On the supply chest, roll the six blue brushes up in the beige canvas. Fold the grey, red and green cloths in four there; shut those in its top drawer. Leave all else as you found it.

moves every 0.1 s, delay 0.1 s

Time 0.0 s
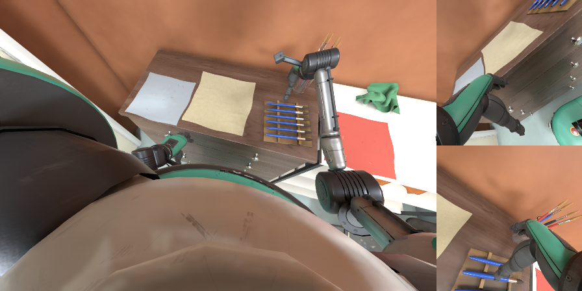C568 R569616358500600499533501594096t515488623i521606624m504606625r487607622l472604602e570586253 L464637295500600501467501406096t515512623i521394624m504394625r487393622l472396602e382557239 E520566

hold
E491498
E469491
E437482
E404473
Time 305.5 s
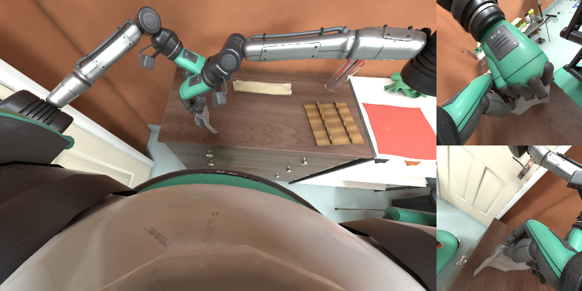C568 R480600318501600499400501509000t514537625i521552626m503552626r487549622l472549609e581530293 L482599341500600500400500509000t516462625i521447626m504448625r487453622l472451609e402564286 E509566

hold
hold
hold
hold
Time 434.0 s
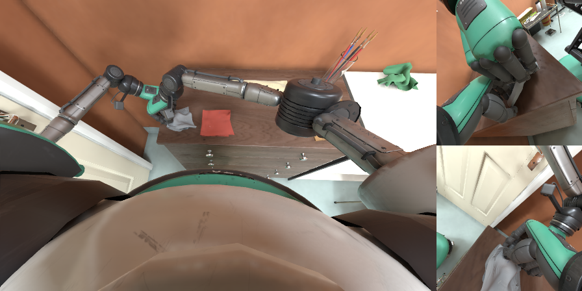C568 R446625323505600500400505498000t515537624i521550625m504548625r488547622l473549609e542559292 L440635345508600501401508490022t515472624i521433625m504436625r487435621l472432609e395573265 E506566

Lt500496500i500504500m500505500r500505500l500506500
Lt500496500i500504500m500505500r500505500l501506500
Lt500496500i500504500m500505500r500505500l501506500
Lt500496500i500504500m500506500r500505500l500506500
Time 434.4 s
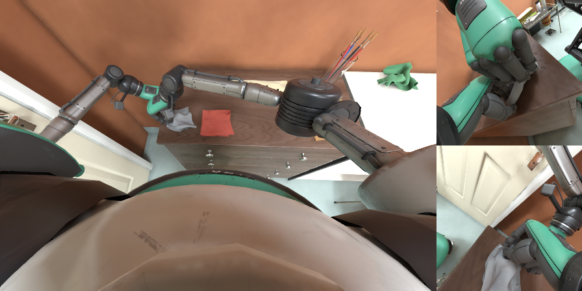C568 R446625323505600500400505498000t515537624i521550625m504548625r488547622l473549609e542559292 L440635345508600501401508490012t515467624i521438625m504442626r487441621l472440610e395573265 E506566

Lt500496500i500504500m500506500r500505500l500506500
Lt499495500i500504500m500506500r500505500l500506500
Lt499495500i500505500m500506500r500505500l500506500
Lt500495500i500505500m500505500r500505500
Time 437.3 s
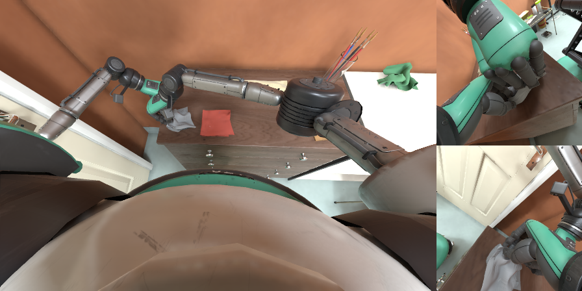C568 R446624322505600500400505500000t515537624i521550625m504548625r488547622l473549609e543559292 L443630346507600500400507495000t516461625i522445627m504453626r487453622l472451610e396572269 E506566

R502496500500501500500 L508488501500503501500
R503495500 L508488500
R504494499500501500500 L508488501500502500500
R505494499 L508489501499502500500
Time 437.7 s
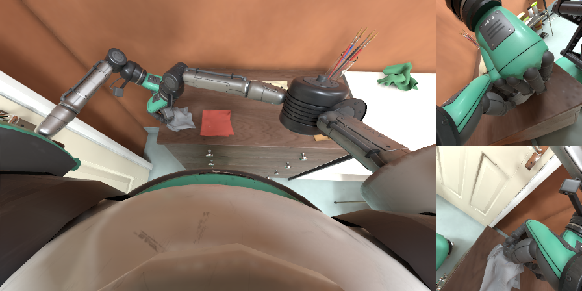C568 R447622323505600500400505501000t515537624i521550625m504548625r488547622l473549609e545558292 L447625347506600500400506499000t516461625i522445627m504453626r487453622l472451610e397571271 E506566

R506493499500501501500 L509489500499502500500
R506492499500502501500 L509488500500502501500
R507491499e510494504 L510488500
R508491499500501500500 L510489500500501500500
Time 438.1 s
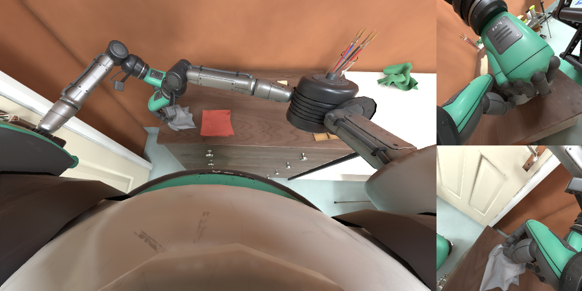C568 R450619322504600500400504503000t515537624i521550625m504548625r488547622l473549609e549558293 L450620347505600499400505502000t516461625i522445627m504453626r487453622l472451610e398570273 E506566

R508491499 L509489500500502500500
R508490499500501500500 L509489500
R508489498 L509489499500502501500
R508490498500501500500 L509488499
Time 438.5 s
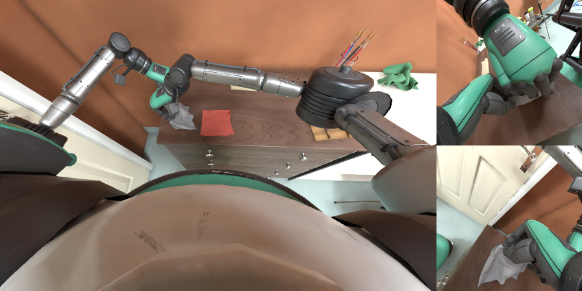C568 R453615322504600500400504505000t515537624i521550625m504549625r488546622l473549609e553555295 L454615347504600499400504504000t516460625i522445627m504454626r487453622l472451610e398570274 E506566

R508490499 L509488499500501500500
R508490499499501500500 L509489499500501500500
R508489499 L508488499
R508489499 L508488500
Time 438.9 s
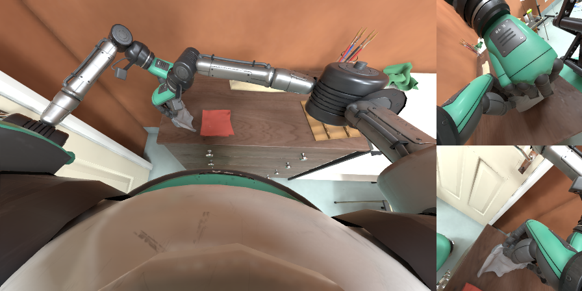C568 R456611322504600500400504506000t515537624i521550625m504549625r488546621l473549609e558554295 L458610347504600499400504506000t516460625i522445627m505454625r487453622l472451610e399569276 E506566

R507489498 L508488500
R508489499 L508488499
R508489499500500501500 L508488499
R507489499 L507489499
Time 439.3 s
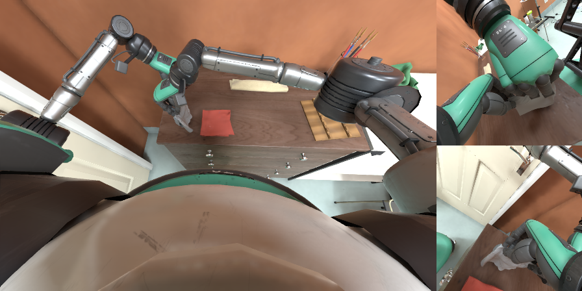C568 R460606321504600500400504506000t515537624i521550625m504549625r488546621l473549609e562552296 L462605346504600499400504506000t516460625i522445627m505454625r487453622l472451610e400568278 E506566

R507490499 L507490499
R506490498 L506490499500500501500
R505491499 L505492500
R504492499 L504493500
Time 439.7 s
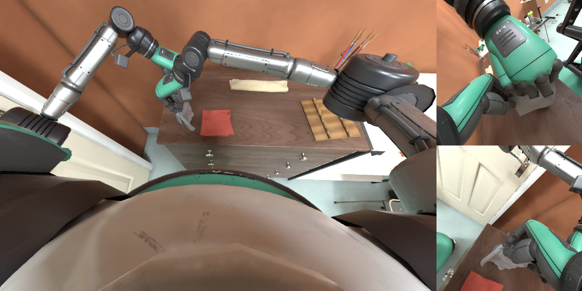C568 R463601321503600500400503506000t515537624i521550625m504549625r488546621l473549609e566550296 L465600346503600499400503506000t516460625i522445627m505454625r487453622l472451610e401568280 E506566

R504494499 L504494500
R504496499 L503495500
R502498500
Re501496501 L501499499
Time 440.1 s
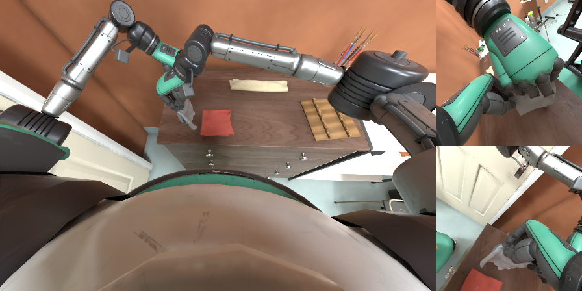C568 R465599321503600500400503506000t515537624i521550625m504549625r488546621l473549609e567549296 L466598346503600499400503506000t516460625i522445627m505454625r487453622l472451610e401567280 E506566

hold
hold
hold
hold
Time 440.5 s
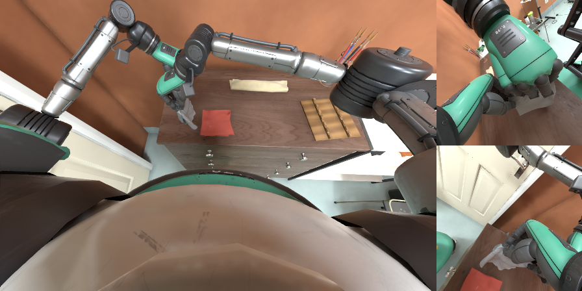C568 R465599321503600500400503506000t515537624i521550625m504549625r488546621l473549609e567548296 L467598346503600499400503506000t516460625i522445627m505454625r487453622l472451610e401567280 E506566

R500499499
R499499499
hold
hold
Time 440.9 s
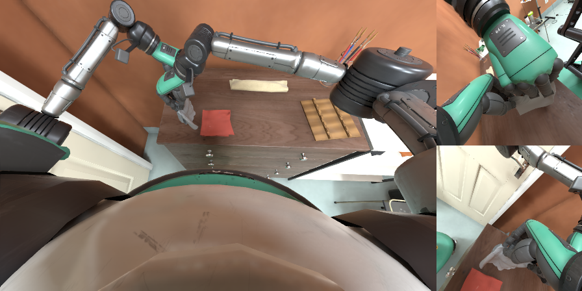C568 R465598321503600500400503506000t515537624i521550625m504549625r488546621l473549609e567548296 L466598346503600499400503506000t516460625i522445627m505454625r487453622l472451610e401567280 E506566

hold
hold
hold
hold
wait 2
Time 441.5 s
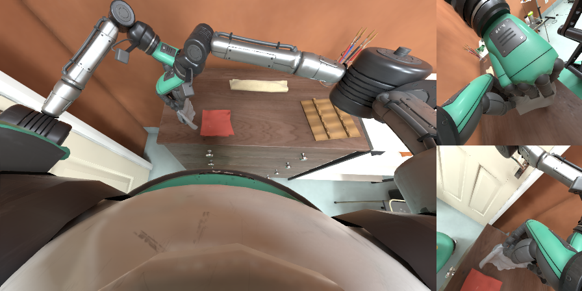C568 R464598321503600500400503506000t515537624i521550625m504549625r488546621l473549609e567548296 L466598346503600499400503506000t516460625i522445627m505454625r487453622l472451610e401567280 E506566

hold
R504501499 L503501500
R507503499 L506502500
R509505499 L507503499e501499502
R509506499 L507505499
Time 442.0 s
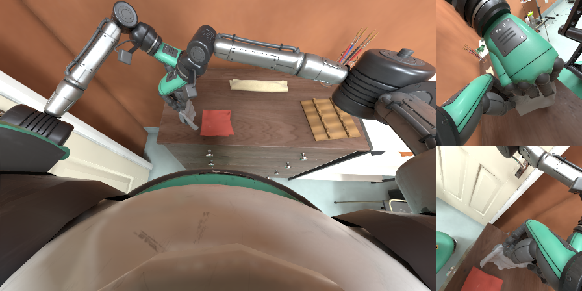C568 R466599321503600500400503506000t515537624i521550625m504549625r488546621l473549609e569549296 L468599346503600499400503506000t516460625i522445627m505454625r487453622l472451610e402568280 E506566

R507507499 L506506499
R505509499 L505508499
R502511500 L501510500
R499513500500499500500 L498512500
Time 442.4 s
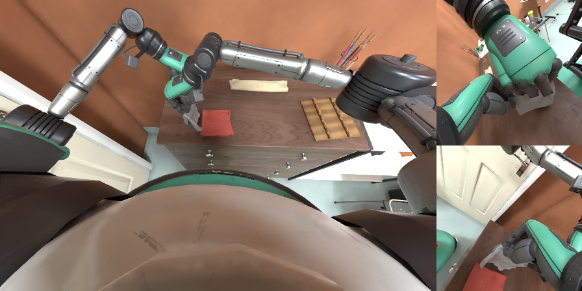C568 R469603320503600500400503506000t515537624i521550625m504549625r488546621l473549609e571550295 L470602345503600499400503506000t516460625i522445627m505454625r487453622l472451610e403568281 E506566

R496513500 L496512500
R495512500 L495512501501500499500
R493512500 L493511501
R491511500 L491511500
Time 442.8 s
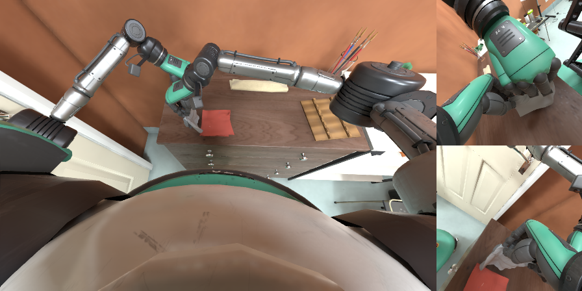C568 R467609320503600500400503505000t515537624i521550625m504549625r488546621l473549609e569553294 L468608346504600500400504506000t516460625i522445627m505455625r487453622l472451610e402570278 E506566

R491510500 L490510500
R490510500500500499500 L490510500
R490511501 L491510501500500499500
R490510501 L491509501
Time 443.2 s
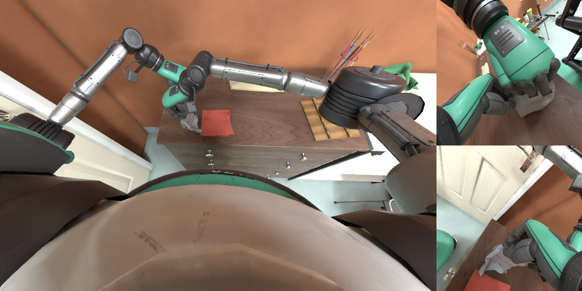C568 R463614321504600500400504505000t515537624i521550625m504549625r488546621l473549609e563555294 L464613346504600500400504506000t516460625i522445627m505455625r487453622l472451610e401570277 E506566

R490509501 L490509501
R490509500 L489509501
R490509501 L490509501
R490509501500500499500 L490509501
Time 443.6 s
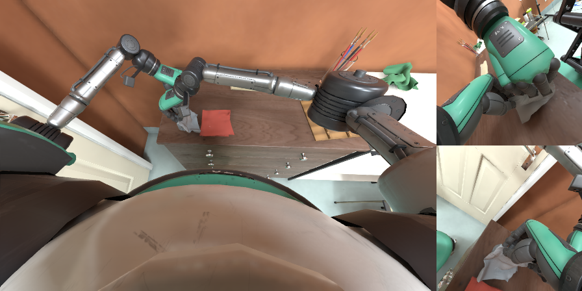C568 R459617321504600500400504505000t515537624i521550625m504549625r488546621l473549609e560557294 L460617346504600500400504506000t516460625i522445627m505455625r487453622l472451610e400571275 E506566

R490509500 L490509501
R490509500 L490509501
R490510501 L490509501
R490510501 L490509501
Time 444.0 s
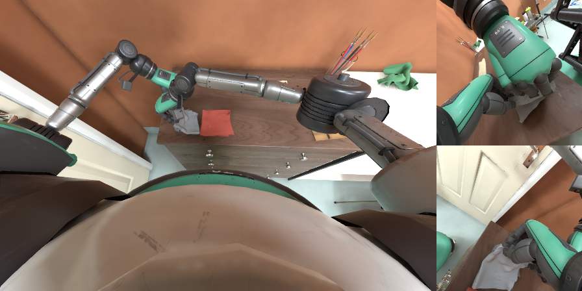C568 R454622321505600499400505505000t515537624i521550625m504549625r488546621l473549609e554558293 L456621347504600500400504506000t516460625i522445627m505455625r487453622l472451610e400571274 E506566

R490509500 L490510501
R490509500 L490510501
R490509501 L490509501
R490509501 L490509501
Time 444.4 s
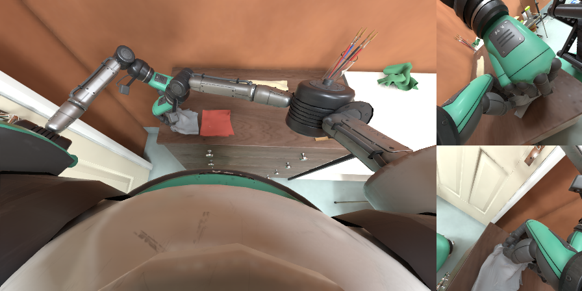C568 R450626322505600499400505505000t515537624i521550625m504549625r488546621l473549609e549560292 L451625347504600500400504506000t516460625i522445627m505455625r487453622l472451610e399571274 E506566

R490510501 L490509501
R490509500 L490509501
R491508500 L491508501500500499500
R491508501 L491508501
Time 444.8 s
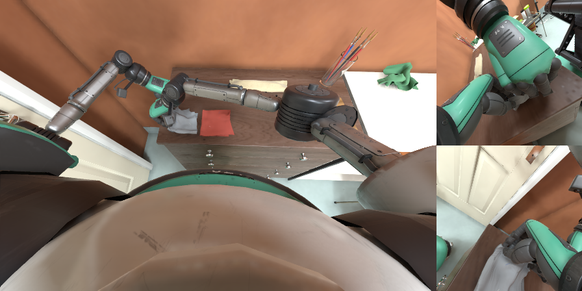C568 R445630322505600499400505505000t515537624i521550625m504549625r488546621l473549609e541562290 L446630348505600500400505506000t516460625i522445627m505455625r487453622l472451610e399572273 E506566

R491508501 L492507501
R493506500 L493506501
R494505500 L493505501
R494504500 L494504500
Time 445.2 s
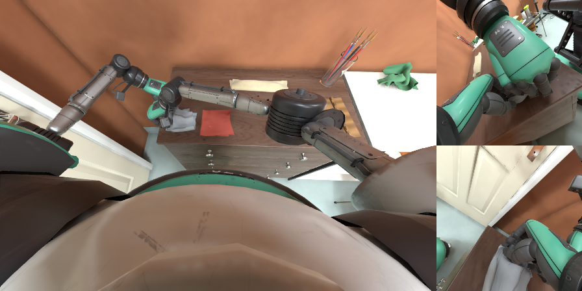C568 R442633322505600499400505505000t515537624i521550625m504549625r488546621l473549609e537563288 L443633348505600500400505506000t516460625i522445627m505455625r487453622l472451610e400572273 E506566

R495504501 L495503500
R496503500 L496503501
L498501501
hold
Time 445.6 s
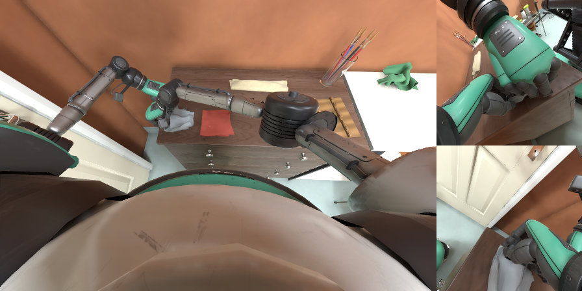C568 R440635323505600499400505505000t515537624i521550625m504549625r488546621l473549609e534563287 L441634348505600500400505506000t516460625i522445627m505455625r487453622l472451610e400572273 E506566

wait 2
R500500500
Lm500501499
Lt500493497i499504498m499495500r500494501l499495500
L500499500t499506499i499494499m499488501r500489501l498487501
L500498500t499515499i499488499m500478501r499481501l500481500
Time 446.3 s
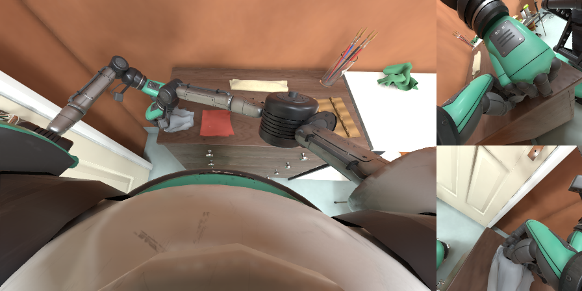C568 R440635323505600500400505505000t515537624i521550625m504549625r488546621l473549609e533563287 L441634348505600500400505506000t516460625i522444627m504453625r487450622l472448610e400572273 E506566

Lt499517500i499486499m500481501r501487499
L500498500t500511500i500491499m500488499r501492499l501493499
L499499500499500501500t500504500m500495500r501494499l501495499
hold
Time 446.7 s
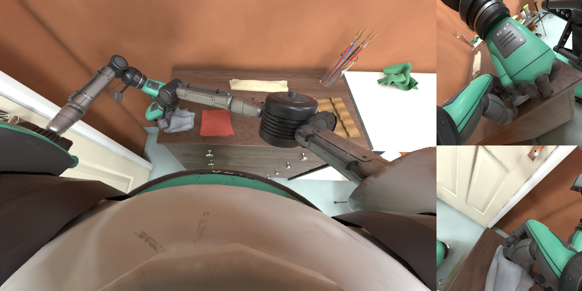C568 R440635323505600499400505505000t515537624i521550625m504548625r488547622l473549609e533563287 L441633348505600500400505506030t515476624i521431625m504431625r488433622l472431609e400572273 E506566

L500500500500500500500
Li500500501
hold
L500499500
hold
L500498500
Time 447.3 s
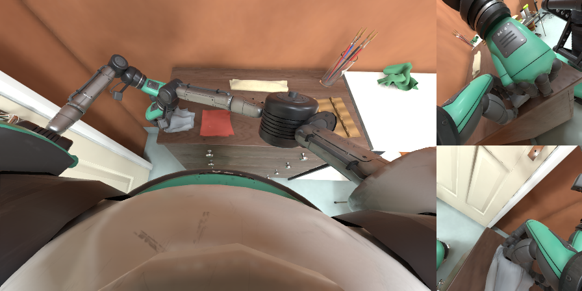C568 R440635323505600499400505505000t515537624i521550625m504548625r488547622l473549609e533563287 L441633348505600500400505506031t515476624i521431626m504430626r488430621l472428609e400572273 E506566

R501495500e505495503 L500493501
R503491499501501500500 L500487502
R504487499 L499482503
R505484499 L499479503
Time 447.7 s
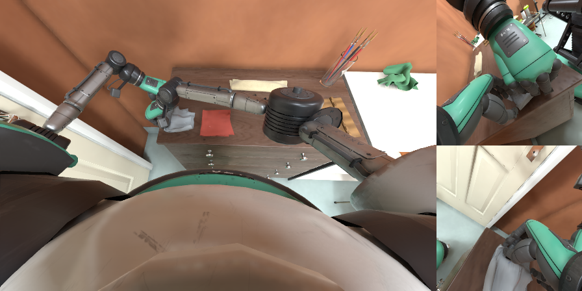C568 R441632322505600500400505506000t515537624i521550625m504548625r488547622l473549609e535562288 L441630349505600500400505506031t515476624i521431626m504430626r488430621l472428609e399571274 E506566

R507480499 L497478503500498500500
R508477499500502500500 L495478504500496500500
R510474500500503501500 L492478504500495501500
R512471500499503501500 L489479505499495501500
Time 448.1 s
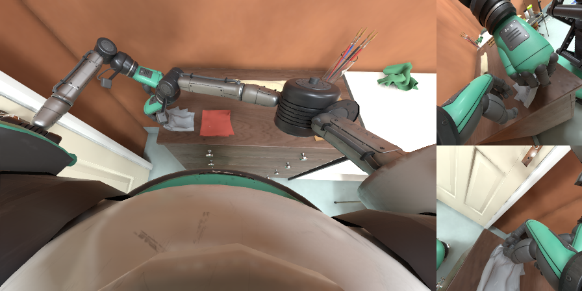C568 R444623322505600501400505508000t515537624i521550625m504548625r488547622l473549609e541559292 L439620351505600500400505502031t515476624i521431626m504430626r488430621l472428609e397568274 E506566

R514470501e522486508 L486481505499494501500
R516470501500502500500 L485482505500494502500
R517471501500503500500 L485483505500494502500
R518471502499503500500 L486484504500494501500
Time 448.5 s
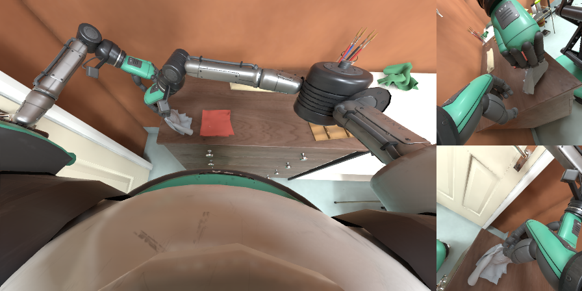C568 R450610323504600500401504512000t515537624i521550625m504548625r488547622l473549609e551554295 L433612353502600500400502493031t515476624i521431626m504430626r488430621l472428609e393565273 E506566

R518473503499503501500 L488485503500494501500
R519476502500503501500 L491487502500495501500
R520479502500503500500 L495489502500495501500e494492498
R521482502500503500500 L498491501500496501500
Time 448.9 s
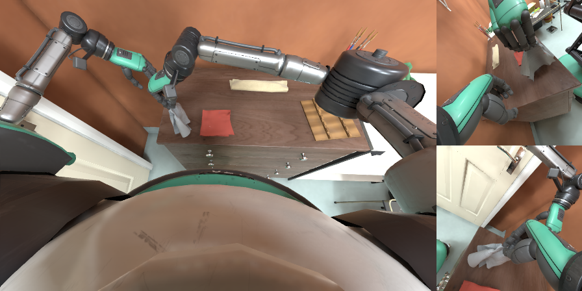C568 R458599324502600500401502517000t515537624i521550625m504548625r488547622l473549609e560550297 L428606354501600500401501485031t515476624i521431626m504430626r488430621l472428609e391562272 E506566

R521483502500503500500 L500491499500498501500
R522484502499503500500 L500492498500498500500
R524484503499503500500 L501492498500498500500
R525484504500503500500 L501492498
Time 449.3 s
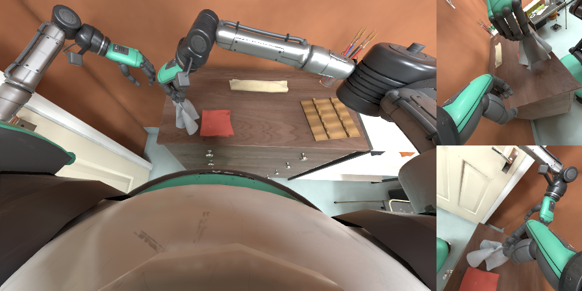C568 R468592325502600500402502521000t515537624i521550625m504548625r488547622l473549609e570547296 L428602354500600500402500481031t515476624i521431626m504430626r488430621l472428609e389560271 E506566

R526485504500503500500e523491496 L501492497500499500500
R526486504500503501500e525491494 L502492496500498500500
R527487504500503501500 L503493496500498500500
R529487504500503500500 L504492496500498500500
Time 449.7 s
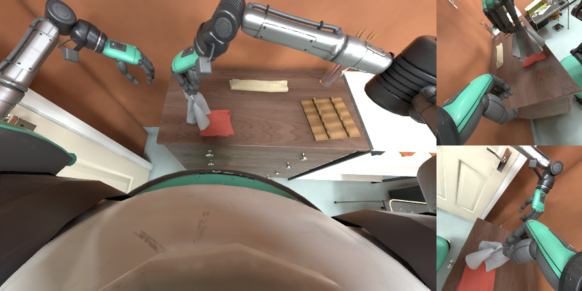C568 R479586327501600500403501526000t515537624i521550625m504548625r488547622l473549609e580543294 L428599352500600500402500478031t515476624i521431626m504430626r488430621l472428609e387559270 E506566

R530489505500503500500 L505494494
R531489505500503500500 L506495494500499500500
R531491505499503500500 L507496494500498500500
R530492505500503500500 L508496493
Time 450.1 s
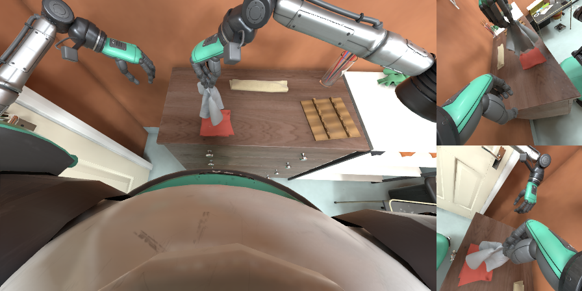C568 R492581329501600501405500530000t515537624i521550625m504548625r488547622l473549609e591541289 L431596350500600500403500476031t515476624i521431626m504430626r488430621l472428609e386558268 E506566

R528494505500503500500 L508497493500499500500
R526495504500503500500 L508497493500499500500
R523496504 L507498494
R520497504500502500500 L507499495500499500500
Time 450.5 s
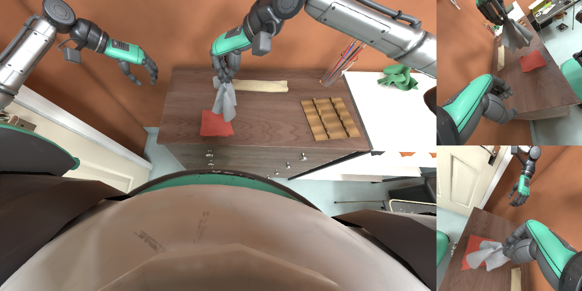C568 R504578331500600501406500535000t515537624i521550625m504548625r488547622l473549609e599541284 L434595347500600500403500474031t515476624i521431626m504430626r488430621l472428609e384557266 E506566

R517498503 L506500496
R513499502500501500500 L505500497
R507500501 L503500498
Re502496499
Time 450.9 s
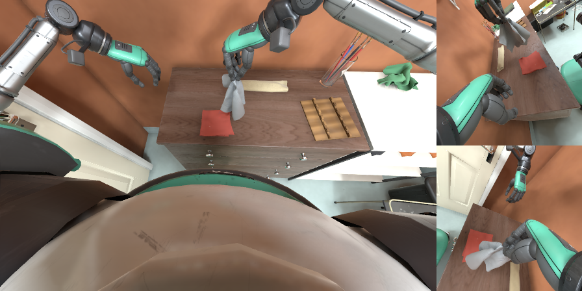C568 R511578333500600501407500536000t515537624i521550625m504548625r488547622l473549609e604540280 L437595346500600500404500474031t515476624i521431626m504430626r488430621l472428609e384557265 E506566

hold
hold
hold
hold
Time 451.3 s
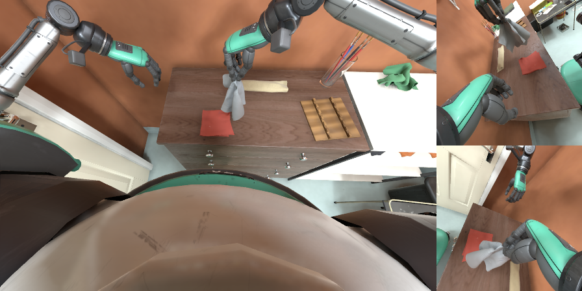C568 R511578333500600501407500536000t515537624i521550625m504548625r488547622l473549609e604539280 L437595346500600500404500474031t515476624i521431626m504430626r488430621l472428609e384557265 E506566

B500493500
B500481500
B500469500
L507497499 B500459500
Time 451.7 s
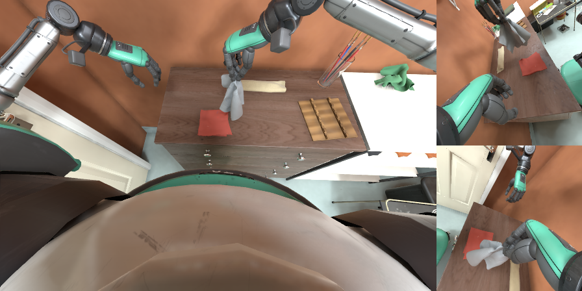C568 R512578333501600501407501536000t515537624i521550625m504548625r488547622l473549609e605539280 L437596346501600500404501474031t515476624i521431626m504430626r488430621l472428609e385557265 E506566

B500451500
B500448500
B500449500
B500455501
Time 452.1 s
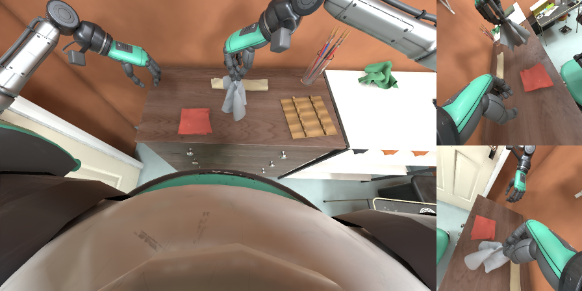C568 R511578333500600501407500536000t515537624i521550625m504548625r488547622l473549609e600539280 L437595346500600500404500474031t515476624i521431626m504430626r488430621l472428609e380557265 E506566

B500463501
B500474500
B500486500
hold
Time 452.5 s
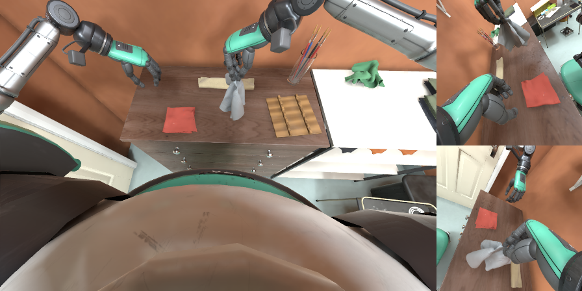C568 R511578333500600501407499536000t515537624i521550625m504548625r488547622l473549609e602539280 L436595346499600500404499474031t515476624i521431626m504430626r488430621l472428609e382557265 E506566

hold
hold
hold
hold
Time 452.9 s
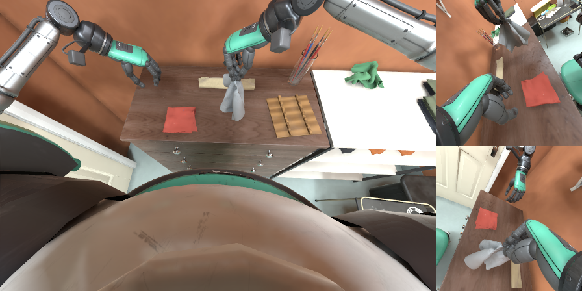C568 R511578333500600501407500536000t515537624i521550625m504548625r488547622l473549609e605539280 L437595346500600500404500474031t515476624i521431626m504430626r488430621l472428609e385557265 E506566

hold
hold
hold
hold
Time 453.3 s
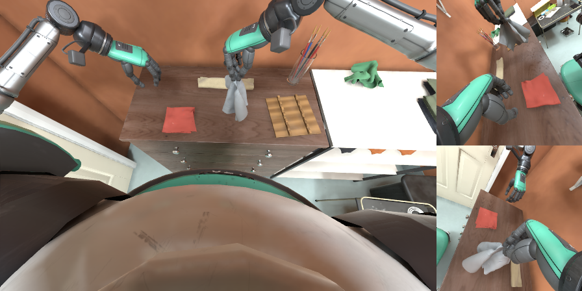C568 R511578333500600501407500536000t515537624i521550625m504548625r488547622l473549609e604539280 L437595346500600500404500474031t515476624i521431626m504430626r488430621l472428609e384557265 E506566

hold
hold
hold
hold
